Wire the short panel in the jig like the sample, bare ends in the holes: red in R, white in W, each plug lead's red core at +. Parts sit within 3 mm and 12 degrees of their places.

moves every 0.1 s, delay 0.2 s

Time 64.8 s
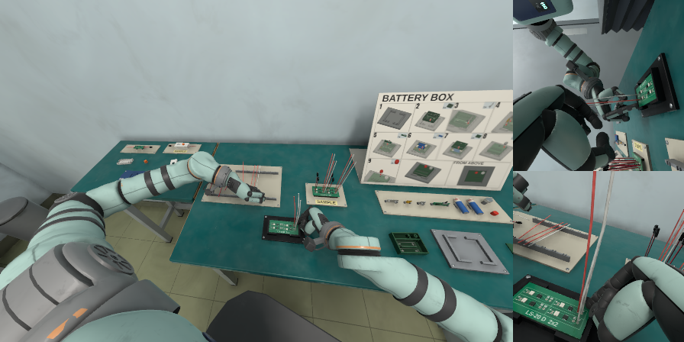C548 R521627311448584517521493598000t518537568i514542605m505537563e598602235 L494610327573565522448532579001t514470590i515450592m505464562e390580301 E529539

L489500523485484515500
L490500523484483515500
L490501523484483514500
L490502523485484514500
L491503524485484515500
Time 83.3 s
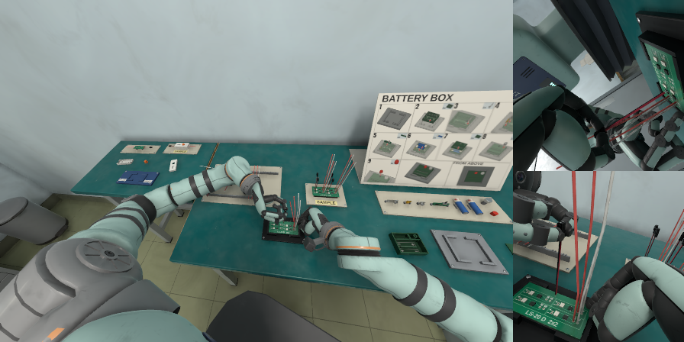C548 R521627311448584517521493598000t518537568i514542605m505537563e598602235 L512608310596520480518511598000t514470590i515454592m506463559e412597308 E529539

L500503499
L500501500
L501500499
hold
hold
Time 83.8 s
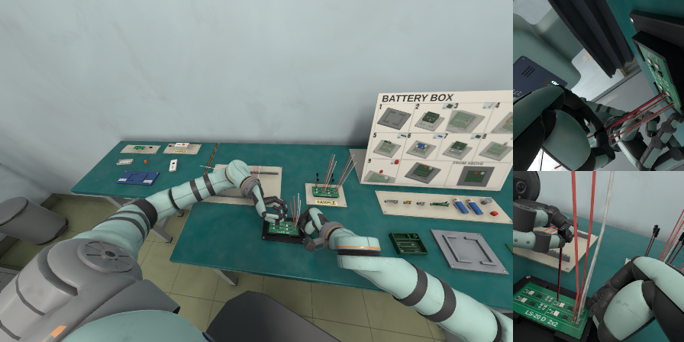C548 R521627311448584517521493598000t518537568i514542605m505537563e598602235 L513609310597516481517514598000t514470590i515454592m506463559e412599307 E529539

hold
L500500500
Ri498510501 L500501499
L500502499
Ri498510501 L500502499
hold
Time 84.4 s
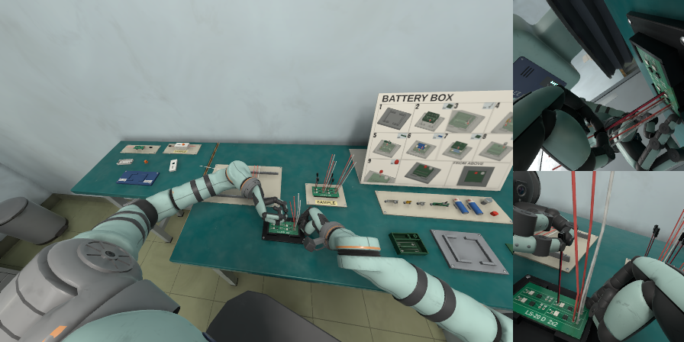C548 R521627311448584517521493598000t518537568i514542605m505537563e598602235 L513610310597516481517514598000t514470590i515454592m506463559e412599307 E529539

hold
Ri498509501 Lt501499499i500501499
Lt501500500i500501500
Lt500501500i500499500
Lt500501500
Ri498510501 Lt500502500i500498500
Ri498510501 Lt500503500i500497500
Ri498510501 Lt500503500
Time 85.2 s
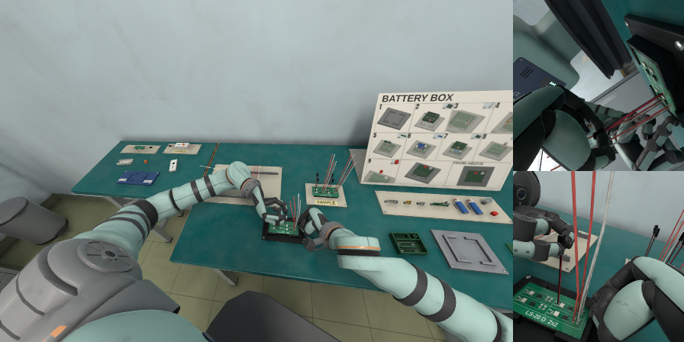C548 R521627311448584517521493598000t518537568i514542605m505537563e598602235 L513611310597516481517514598001t514471590i515453592m506463559e412599306 E529539

Lt500501500i499496499m500500501
Lm500500502
hold
L499499500m500500502
L488498504499499502500t501500500
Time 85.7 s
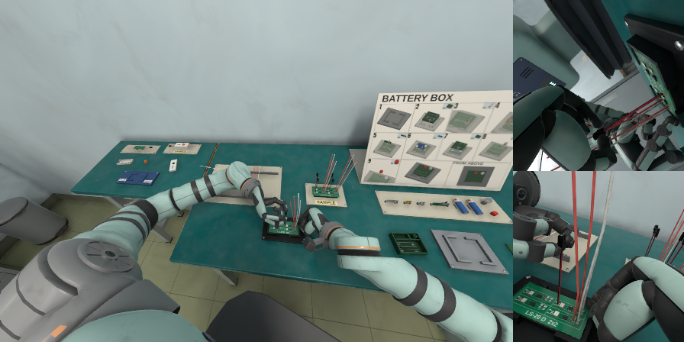C548 R521627311448584517521493598000t518537568i514542605m505537563e598602235 L513611310597516481517514598005t514474590i515448591m506463561e412599306 E529539

L475497509497498504500
Ri498510501 L469496513493494510500
L469496516489491516500
Ri498510501 L472496518487490518500
L474496519487489519500
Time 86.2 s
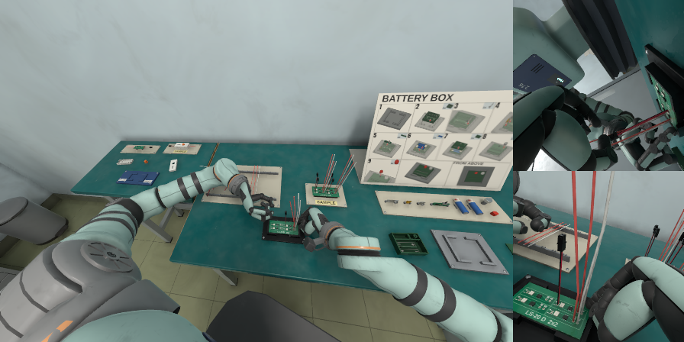C548 R521627311448584517521493598000t518537568i514542605m505537563e598602235 L502610315596526486508524597006t515474590i515448591m506463562e405595305 E529539

L476496519487489519500e484481499
L478497519487490519500e488481500
L479498519487490519500
L480498520487489520500
Ri498510501 L481498520488489520500
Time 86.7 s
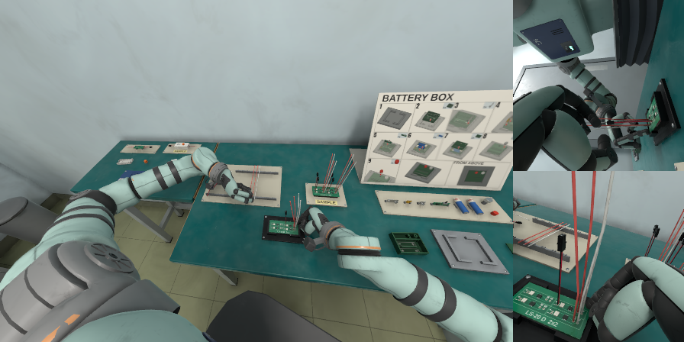C548 R521627311448584517521493598000t518537568i514542605m505537563e598602235 L487609326582556494476544587006t515474590i515447591m506463562e395583304 E529539

L481498520488489519500
L482499520487489519500
L483500520487489519500
L483501520487489520500
L483502520487489520500
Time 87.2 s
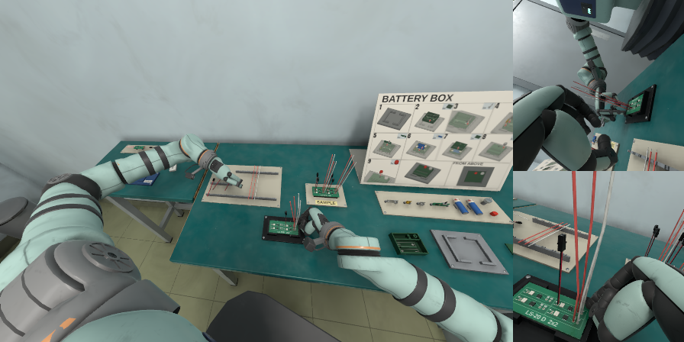C548 R521627311448584517521493598000t518537568i514542605m505537563e598602235 L476611338558581491442548566006t515474590i515447591m506463562e392571307 E529539

L484502521487489519500
L485503521487489519500
L485504521488489520500
Ri498510501 L485505521488490520500
Ri498510501 L486507521487490520500
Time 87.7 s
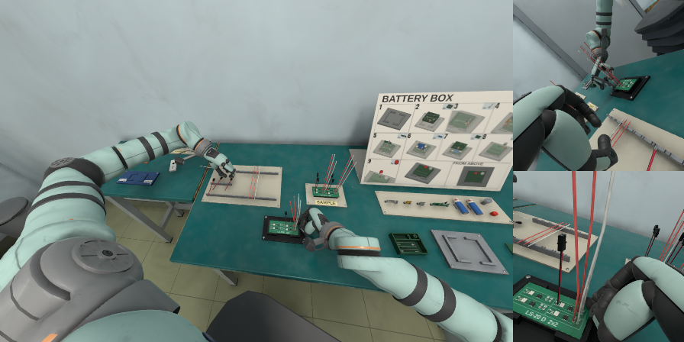C548 R521627311448584517521493598000t518537568i514542605m505537563e598602235 L465614351524594476413532537006t515474590i515447591m506463562e396564313 E529539

L487510521488489519500
Ri498510501 L490511518490491517500
Ri498510501 L492510514492493514500
Ri498510501 L494509510494495510500
Ri498510501 L497506506496496507500
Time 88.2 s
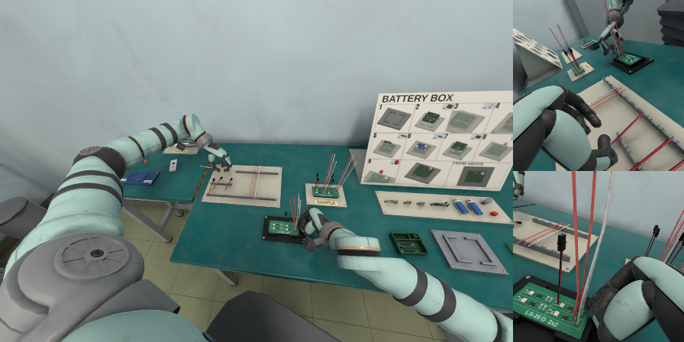C548 R521627311448584517521493598000t518537568i514542605m505537563e598602235 L457619360501591458402509517006t515474590i515447591m506463562e405564320 E529539

Ri498510501 L499503503
Ri498510501 L500500500
Ri498510501
Ri498510501
Ri498510501
Ri498510501
Ri498510501
Ri498510501
Ri498510501 L501498498
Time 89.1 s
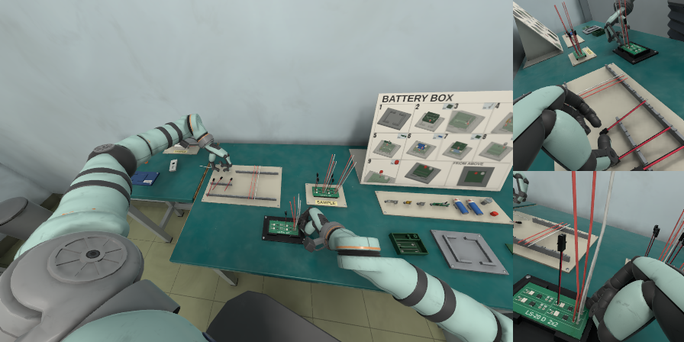C548 R521627310448584517521493598000t518537568i514542605m505537563e598602235 L456622363496589454401501512006t515474590i515447591m506463562e410565323 E529539

Ri498510501
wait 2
L497505499
L494511500
L493515500
L495517499
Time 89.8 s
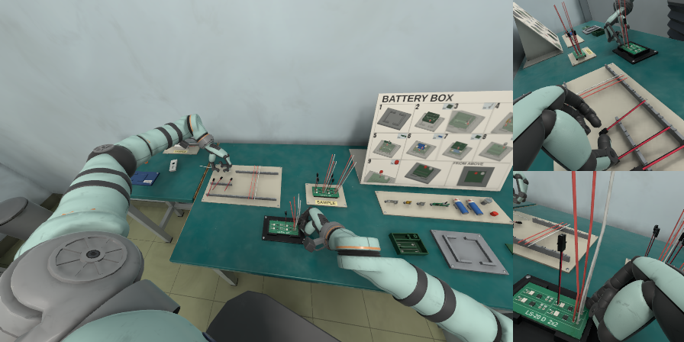C548 R521627311448584517521493598000t518537568i514542605m505537563e598602235 L455623363496589454401501512006t515474590i515447591m506463562e410567323 E529539

L497514499
L499510499
L500507499
L501504499
L501502499
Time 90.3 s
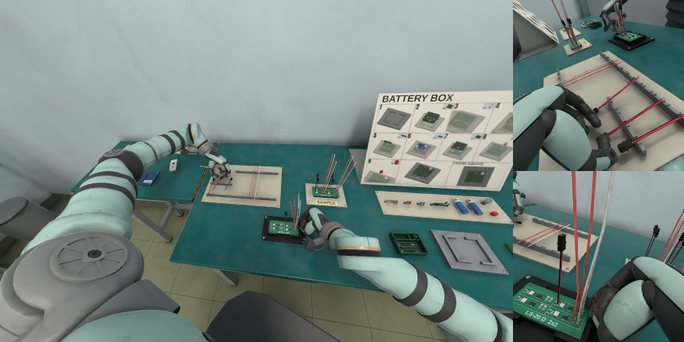C548 R521627310448584517521493598000t518537568i514542605m505537563e598602235 L453631363496589454401501512006t515474590i515447591m506463562e412570323 E529539

hold
hold
hold
Lt500496500i501505500
hold
Lt500496500
